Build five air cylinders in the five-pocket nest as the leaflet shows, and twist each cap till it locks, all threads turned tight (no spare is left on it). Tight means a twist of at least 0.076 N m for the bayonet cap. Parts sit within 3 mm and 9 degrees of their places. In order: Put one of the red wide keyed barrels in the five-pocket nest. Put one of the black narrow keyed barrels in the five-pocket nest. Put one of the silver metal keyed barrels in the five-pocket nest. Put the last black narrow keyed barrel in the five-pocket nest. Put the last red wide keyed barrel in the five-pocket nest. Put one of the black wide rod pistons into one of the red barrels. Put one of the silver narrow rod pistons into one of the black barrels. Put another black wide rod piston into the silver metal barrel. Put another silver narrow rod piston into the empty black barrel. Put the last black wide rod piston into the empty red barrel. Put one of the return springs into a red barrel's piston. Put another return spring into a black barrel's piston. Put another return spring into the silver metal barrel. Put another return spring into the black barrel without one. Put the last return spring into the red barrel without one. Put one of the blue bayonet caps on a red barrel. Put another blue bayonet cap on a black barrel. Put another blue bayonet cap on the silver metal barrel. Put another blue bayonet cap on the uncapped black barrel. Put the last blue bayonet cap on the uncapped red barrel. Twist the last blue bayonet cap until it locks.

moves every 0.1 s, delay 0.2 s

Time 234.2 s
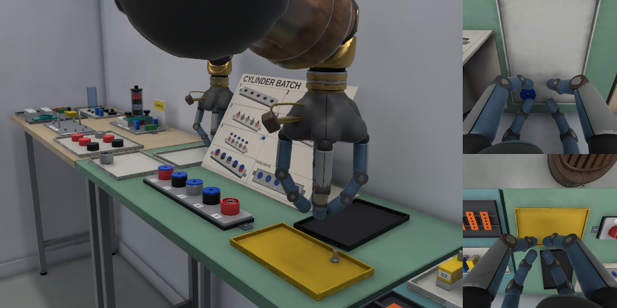C515 R534564413500600500515500599023t500479679i521500678m500521678r479500679e494489316 L489582590499600499401499515045t500532679i532501678m500468679r468500679e447477501

hold
L498500500
L497503496
L496505493
L496505495
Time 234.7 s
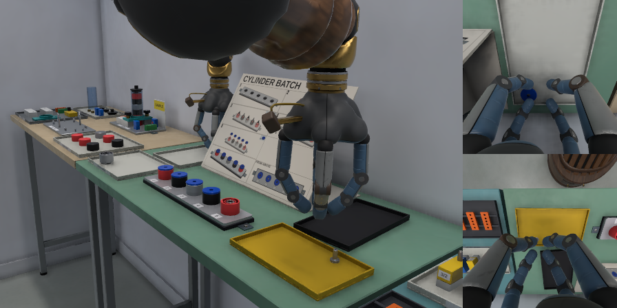C515 R535564413500600500515500599023t500479679i521500678m500521678r479500679e494489316 L489583590500600500401500515045t500532679i532501678m500468679r468500679e446478501

L497505498
L493505500500500500500
L488504501
L485504501m501499501
L485504501
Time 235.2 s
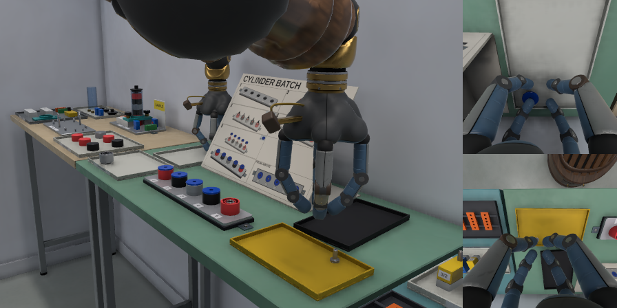C515 R534564412500600500515500599023t500479679i521500678m500521678r479500679e494489316 L488584588501600500401501515045t500532679i532501678m499468678r468500679e446479499

L485504502500500501500m502500501
L485503502m502500501
L490500501
L497498500
L514495497m501501500e503491508
